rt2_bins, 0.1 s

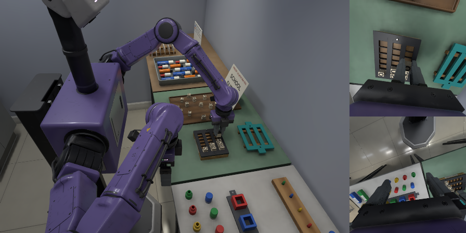R 298 -199 236, 0 0 -100, 0 100 0, 94. L 538 94 73, 0 1 -100, 99 13 0, 17. Base. Camera 307 -588 819, 3 73 -69, 100 -3 1

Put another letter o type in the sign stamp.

0 128 128 128 128 128 128 0 128 128 123 128 128 128 225 128 128 128
